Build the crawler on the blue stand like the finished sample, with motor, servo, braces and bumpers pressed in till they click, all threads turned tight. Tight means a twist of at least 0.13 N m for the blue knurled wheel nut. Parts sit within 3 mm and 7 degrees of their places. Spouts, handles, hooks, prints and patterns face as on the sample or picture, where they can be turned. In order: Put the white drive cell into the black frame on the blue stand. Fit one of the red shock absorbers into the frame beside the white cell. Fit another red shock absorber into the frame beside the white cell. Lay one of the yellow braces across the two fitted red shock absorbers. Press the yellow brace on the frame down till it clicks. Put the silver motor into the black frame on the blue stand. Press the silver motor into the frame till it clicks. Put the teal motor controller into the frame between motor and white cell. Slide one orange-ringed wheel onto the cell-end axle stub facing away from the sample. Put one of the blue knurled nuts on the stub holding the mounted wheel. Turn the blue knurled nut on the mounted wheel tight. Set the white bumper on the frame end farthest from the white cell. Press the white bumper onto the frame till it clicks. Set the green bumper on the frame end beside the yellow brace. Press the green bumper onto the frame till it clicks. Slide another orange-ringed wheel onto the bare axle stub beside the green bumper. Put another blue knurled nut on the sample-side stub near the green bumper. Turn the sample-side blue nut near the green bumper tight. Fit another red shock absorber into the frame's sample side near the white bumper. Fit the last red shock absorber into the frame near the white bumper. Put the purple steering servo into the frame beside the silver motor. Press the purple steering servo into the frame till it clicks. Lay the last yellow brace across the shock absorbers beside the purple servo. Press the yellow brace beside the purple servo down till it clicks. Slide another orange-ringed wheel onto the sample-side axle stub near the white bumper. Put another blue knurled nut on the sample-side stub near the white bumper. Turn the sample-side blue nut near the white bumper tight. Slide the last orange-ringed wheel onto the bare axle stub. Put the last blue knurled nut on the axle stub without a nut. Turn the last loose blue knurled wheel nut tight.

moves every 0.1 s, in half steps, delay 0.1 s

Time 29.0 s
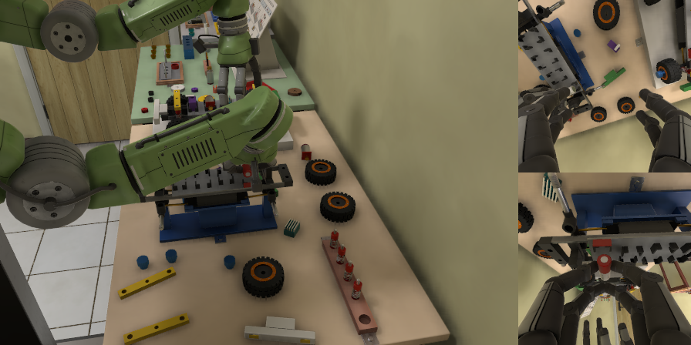C537 R494632430487575565402499482012t518486645i518514646m482504645r482495645e431592359 L492613460510599497526500596100t518558647i518442647m482442647r482558647e412571449

hold
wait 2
R500504500492500499500
R502508502484500497500
R502508504484500497500
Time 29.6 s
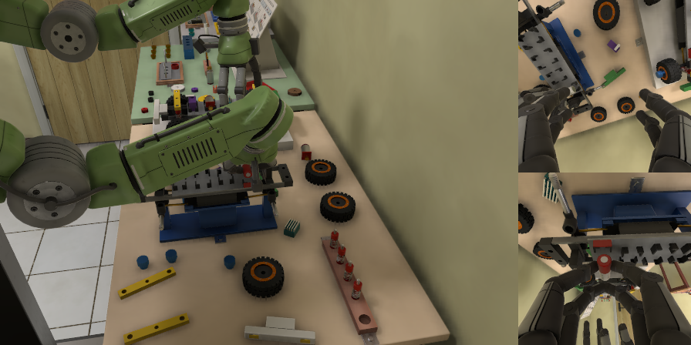C537 R494633430488578561402498483012t518486645i518514646m482504645r482495645e432592360 L492613460510599497526500596100t518558647i518442647m482442647r482558647e412571449

R498508502488500497500
R496506502
R496502504
R498502502504500500500
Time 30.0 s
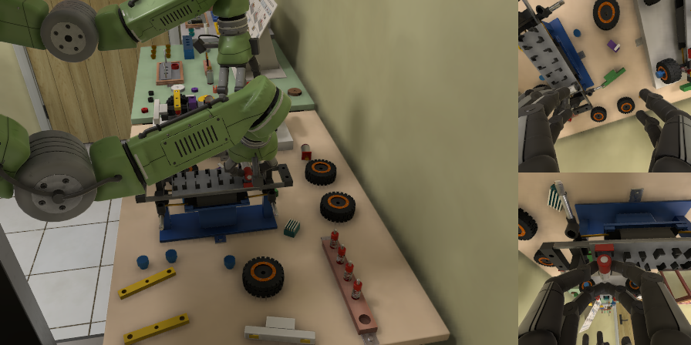C537 R494635431489581557402499483012t518486645i518514646m482504645r482495645e432592361 L492613461510599497526500596100t518558647i518442647m482442647r482558647e412571449

R498504500508500501500
R498504498512500503500
R498502498512500503500
R500502498508500501500
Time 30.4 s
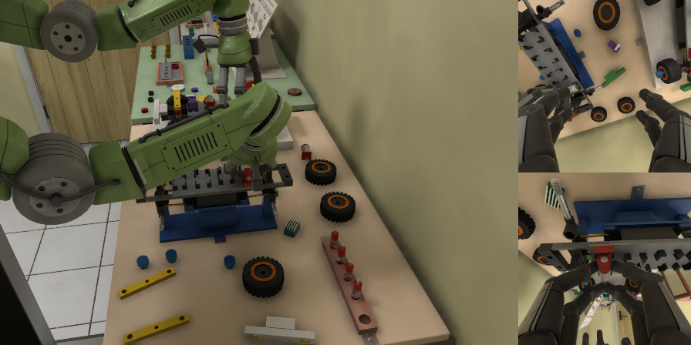C537 R494636431488578562402498482012t519486645i518514646m482504645r482495645e432592360 L492613460510599497526500596100t518558647i518442647m482442647r482558647e412571449

hold
hold
hold
R498500500502500500500t500516493i500476489m500478487r500522487
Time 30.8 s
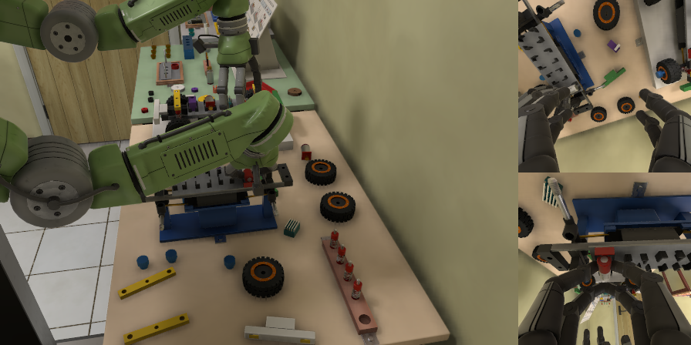C537 R495636431488576563402499482012t518487645i518514646m482504645r482495645e432593359 L492613460510599497526500596100t518558647i518442647m482442647r482558647e412571449

R498500500504500500500t500499500i500499500m500499500r500501500
Ri500501500m500501500r500499500
R498500500502500500500t500499500i500501500m500501500r500499500
Rt500499499i500501499m500501499r500499499
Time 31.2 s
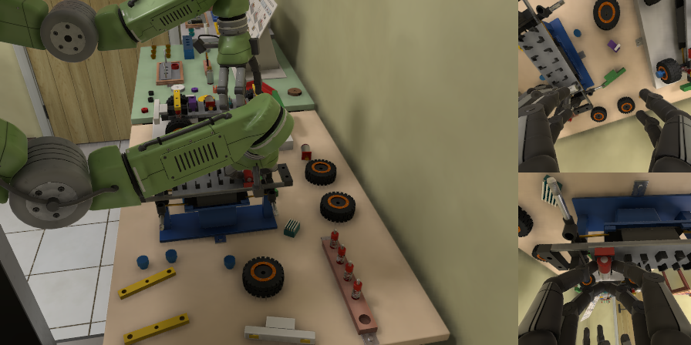C537 R494636431487575565402499482017t518484646i518517646m482507646r482493646e432593359 L492613460510599497526500596100t518558647i518442647m482442647r482558647e412571449

Rt500498500i500501500m500501500r500499500
Ri500501500
Ri500501500m500501500r500499500
Rt500501500
Rt500502500
Ri500499500m500507500r500493500
Rt500500501m500508501r500492501
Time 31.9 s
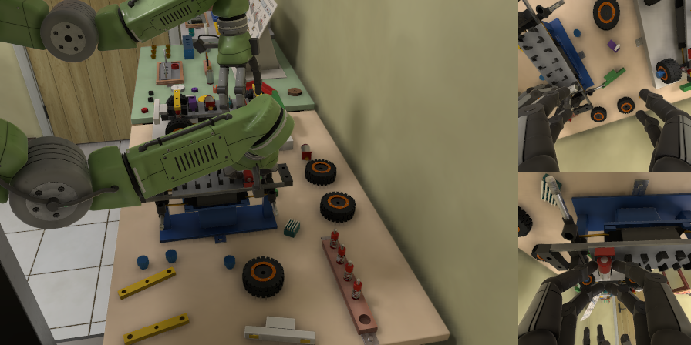C537 R494636431487575565402499482019t518484646i518518646m482508645r482491645e432593359 L492613460510599497526500596100t518558647i518442647m482442647r482558647e412571449

hold
R498498500498500500500
R498494500488500497500
R498490502474500494500m500501500
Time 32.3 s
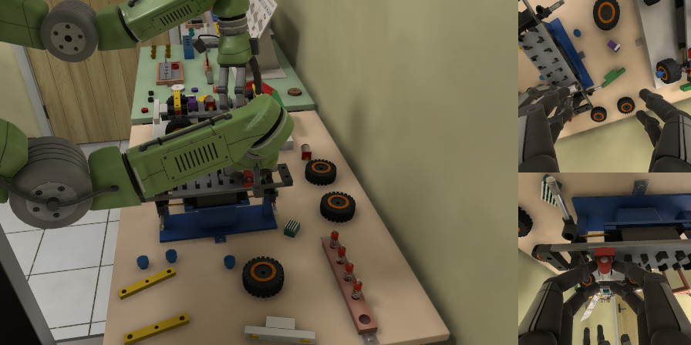C537 R494636431487576564402498482019t518483647i518518646m482516646r482484646e432592360 L492613460510599497526500596100t518558647i518442647m482442647r482558647e412571449

R496486504453500490500
R495482506439500489500t500503500i500498500m500498500r500502500
R498476504455500490500t500505500i500496500m500496500r500504500
R498480502480500496500t500505500
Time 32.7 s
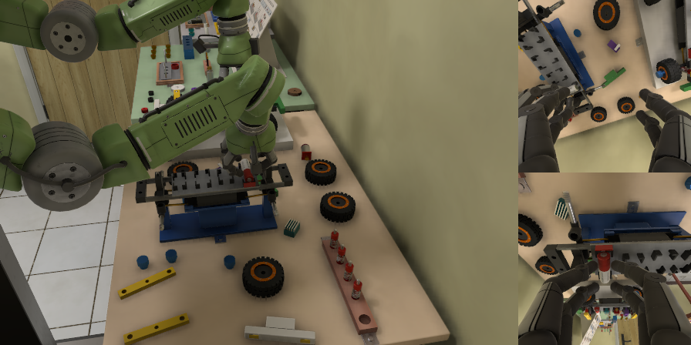C537 R494633431493593535402500483016t518485647i518517646m482515646r482484646e435587368 L492613460510599497526500596100t518558647i518442647m482442647r482558647e412571449

Rt500505500i500496500m500496500r500505500
R496498496t500505500i500496500m500495500r500505500
R496506496t500505500i500496500
R498512498t500505500i500496500m500495500r500505500
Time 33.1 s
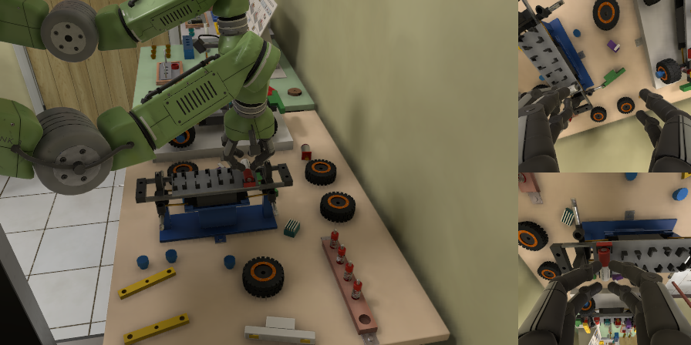C537 R494632431494595531402499483005t518491647i518512646m482510646r482490647e435587368 L492613460510599497526500596100t518558647i518442647m482442647r482558647e412571449

R498514500t500504500i500496500m500495500r500505500
R498512500i500496500m500495500r500505500
R498508502t500499500i500499500
R498502502t500507497i500492497m500491496r500509496
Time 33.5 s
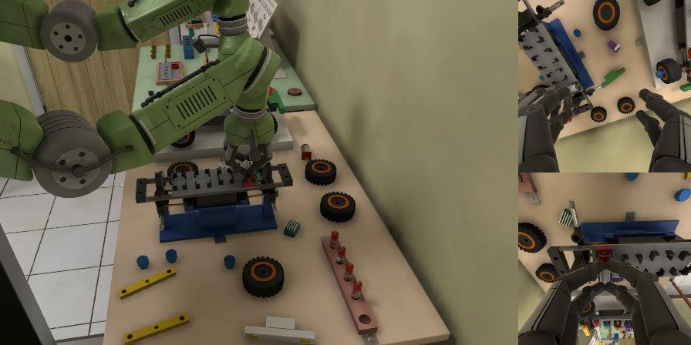C537 R494634431494595531402499483000t518494647i518510647m482507647r482493647e435587368 L492613460510599497526500596100t518558647i518442647m482442647r482558647e412571449

R496502504i500491496
hold
R496502504
hold
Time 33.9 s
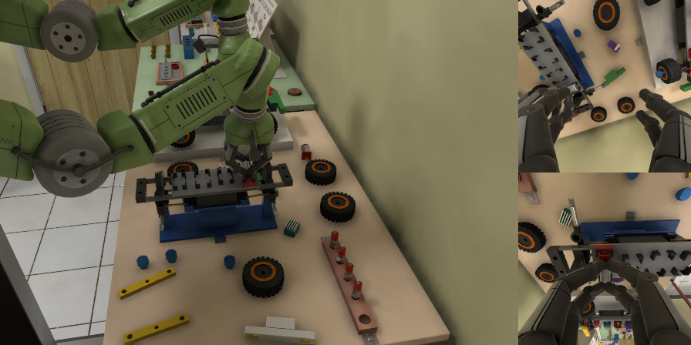C537 R494634431494595531402500483000t519495647i518509647m482506647r482494647e435587368 L492613460510599497526500596100t518558647i518442647m482442647r482558647e412571449

hold
hold
R498496502500500500500 L489504509
R498490500 L480510520500500502500
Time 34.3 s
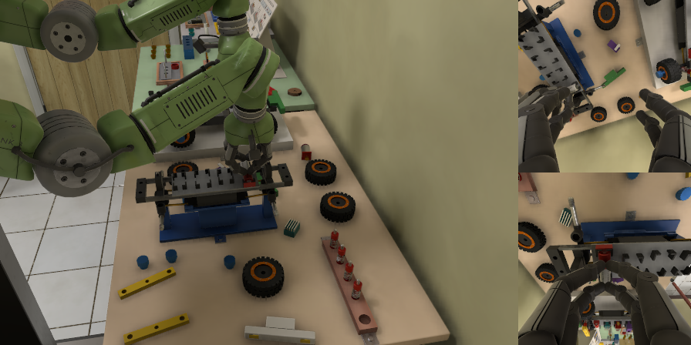C537 R494634431494595530402499483000t519496646i518508646m482506647r482494647e435587369 L491613461510599497526500596100t518558647i518442647m482442647r482558647e412571449

R504480496 L462518539501500506500
R517474489i500492497m500491496r500509496 L449526554503500508500
R540480479498508500500t500501499i500496498m500496497r500504497 L442532561505500510500
R561490467496520502500t500492500i500504500m500506499r500494499 L443530559505500512500
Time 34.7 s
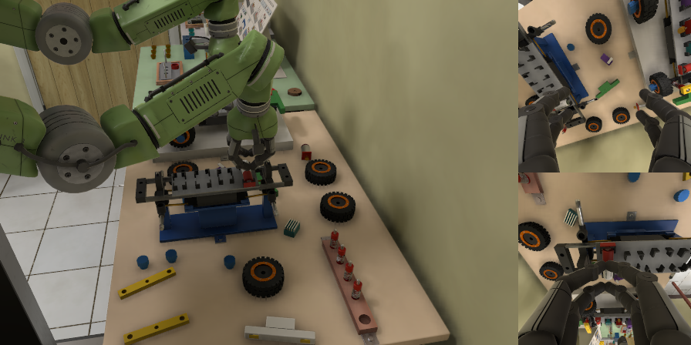C537 R500630428495595530401499487000t519495646i518508646m482506646r482494646e438585369 L480619473503600499526500596100t518558647i518442647m482442647r482558647e407573451

R576504460492536503500t500486500i500510500m500512500r500488500 L458522544503500508500
R580512459490548503500t500487501i500511501m500512501r500488501 L474514526502500504500
R580518459488556503500i500508501m500509501r500491501 L487506511
R578520459490560501500t500497500
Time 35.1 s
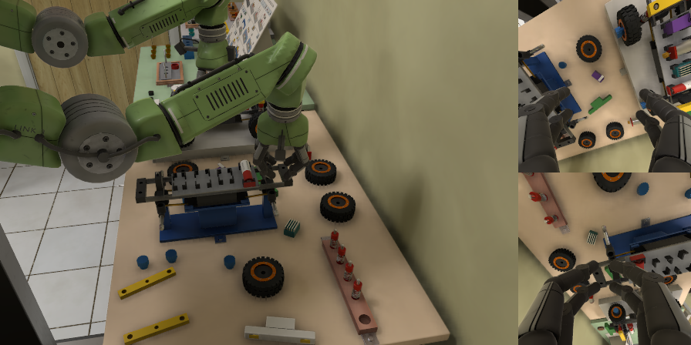C537 R516633421500597524401496517019t519482647i518517646m482517647r482483647e447581370 L476622479500600500527500596100t518558647i518442647m482442647r482558647e404575451

R576524458490560499500
R574528460492558499500
R574534462492556497500
R571538464494550497500
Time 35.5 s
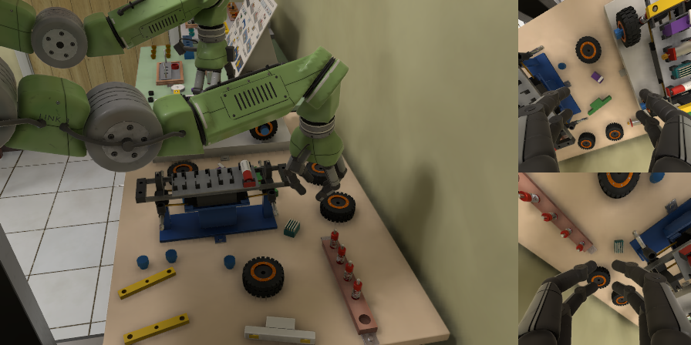C537 R532639413508598516417498556021t519482647i518518647m482519647r482481647e457577371 L475622479500600500527500596100t518558647i518442647m482442647r482558647e404575451

R555540473496534496500
R536536481498518496500
R517526491
R506514497500502498500 L496498500
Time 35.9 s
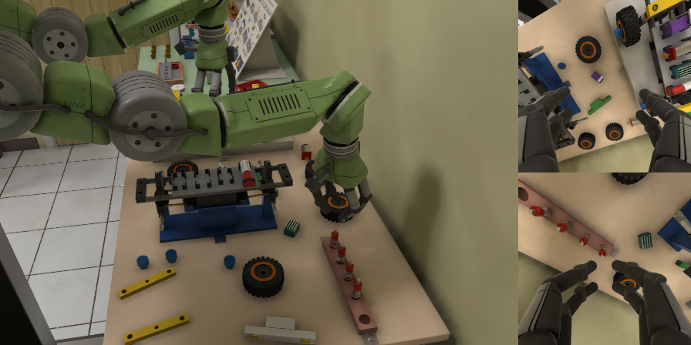C537 R541647408511599513427499569021t519482647i518518647m482519647r482481647e463574371 L476622479500600500527500596100t518558647i518442647m482442647r482558647e404575451

hold
R496502500
hold
hold
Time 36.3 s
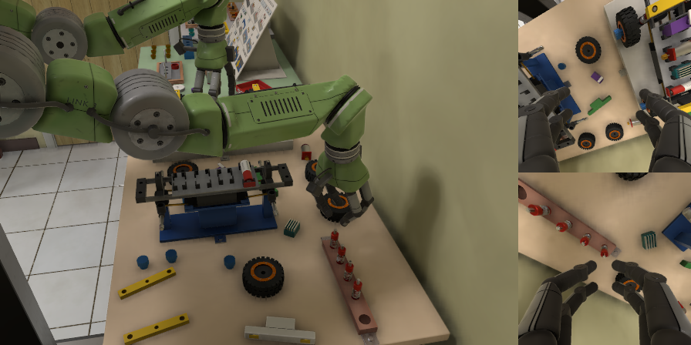C537 R541648409512598513428500569021t519482647i518518647m482519647r482481647e463574371 L475622479500600500527500596100t518558647i518442647m482442647r482558647e404575451

hold
R498506498
R498514498
R498524500
R500534502
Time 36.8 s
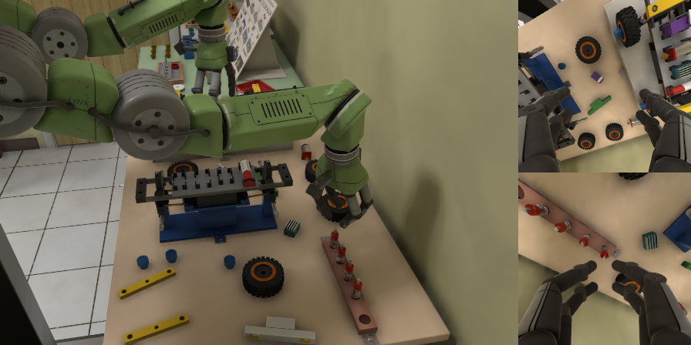C537 R542650409512599513428500569021t519482647i518518647m482519647r482481647e464574372 L475622479500600500527500596100t518558647i518442647m482442647r482558647e404575451

R500540502502500498500
R500538502
R500530500
R500518500t500503500i500497500m500497500r500503500
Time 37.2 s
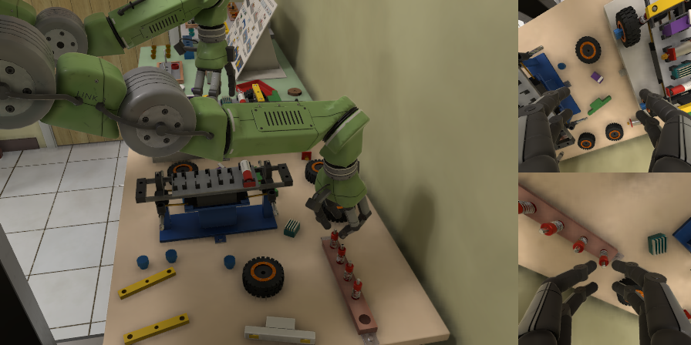C537 R542658409512598513428499569021t519482647i518518647m482519647r482481647e466573373 L475622479500600500527500596100t518558647i518442647m482442647r482558647e404575451

R498508498t500505500i500495500m500495500r500505500
R496502498i500495500m500495500r500505500
Rt500505500i500495500m500495500r500506500
Rt500501500i500499500m500494500r500506500
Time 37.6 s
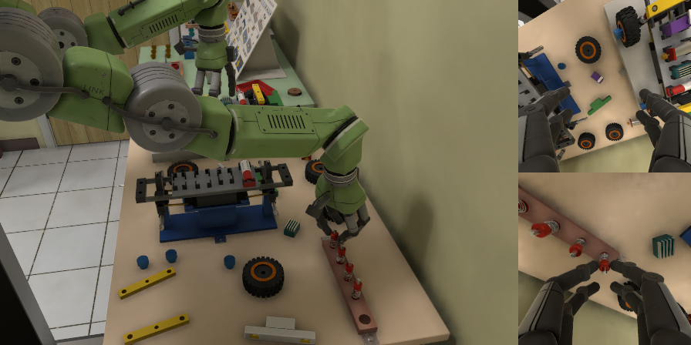C537 R542661409512598513428500569014t519486647i518515647m482515647r482486647e467572373 L475622479500600500527500596100t518558647i518442647m482442647r482558647e404575451

Rr500506500
Rt500499500m500494500r500506500
Rm500494500r500506500
Rt500501499i500498499m500497499r500503499
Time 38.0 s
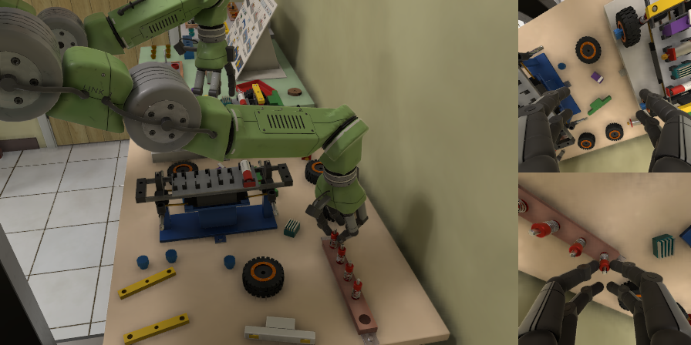C537 R542660409512598513428500569014t519485647i518515647m482508647r482493647e467572373 L475622479500600500527500596100t518558647i518442647m482442647r482558647e404575451

Rt500508497i500489496m500491495r500509495
Rt500515494i500480491m500483490r500517490
Rt500518492i500475488m500477487r500523487
hold
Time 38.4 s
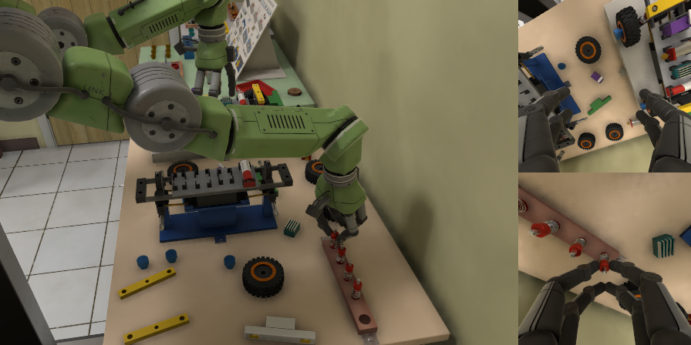C537 R542660409512598514428500569009t519488646i518513646m482506645r482495645e467572373 L475622479500600500527500596100t518558647i518442647m482442647r482558647e404575451

Ri500475488
Rm500479488
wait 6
R496482498
R496464498
R496436498
R496408500
